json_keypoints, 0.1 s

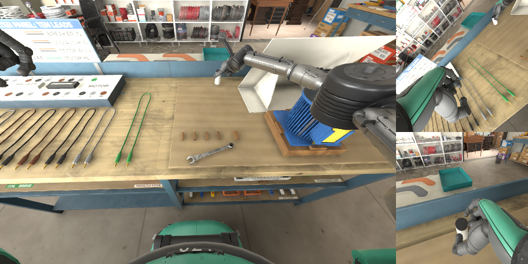R 804 -130 66, 36 50 -79, 82 -58 0, 27, tips 16 18 107, 16 76 108, 6 43 74, -10 40 66, -21 39 60. L 380 325 274, -1 0 -100, -98 18 1, 13, tips 17 -27 106, 18 -67 108, 6 -43 74, -10 -40 66, -22 -39 59. Base. Head -2 43. Camera 145 -3 410, 62 -2 -78, -3 -100 0
{"right": {"points": [760.9, -190.5, 160.4, 784.9, -116.5, 65.9, 823.3, -143.7, 66.1], "thumb": [16.3, 17.7, 106.8], "index": [16.5, 76.1, 107.7], "middle": [6.3, 43.4, 74.1], "ring": [-9.6, 40.3, 65.6], "little": [-21.5, 39.2, 59.6]}, "left": {"points": [381.2, 325.2, 393.8, 364.3, 328.1, 273.9, 396.4, 322.1, 273.6], "thumb": [17.4, -27.5, 106.1], "index": [17.6, -66.9, 107.5], "middle": [5.8, -43.3, 74.4], "ring": [-9.7, -40.0, 65.6], "little": [-21.7, -39.2, 59.4]}, "base": [0.0, 0.0, 0.000], "head": [-0.034, 0.749]}

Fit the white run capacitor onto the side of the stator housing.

{"right": {"points": [761.2, -190.4, 158.9, 786.4, -117.4, 64.5, 822.2, -142.8, 64.6], "thumb": [16.3, 20.7, 106.8], "index": [16.5, 73.1, 107.7], "middle": [6.3, 43.6, 73.7], "ring": [-9.7, 40.2, 65.2], "little": [-20.8, 39.1, 59.1]}, "left": {"points": [381.2, 325.2, 393.7, 364.2, 328.1, 273.8, 396.4, 322.1, 273.6], "thumb": [17.3, -27.3, 106.2], "index": [17.6, -66.8, 107.5], "middle": [5.8, -43.4, 73.7], "ring": [-9.7, -40.1, 65.2], "little": [-21.6, -39.3, 59.5]}}
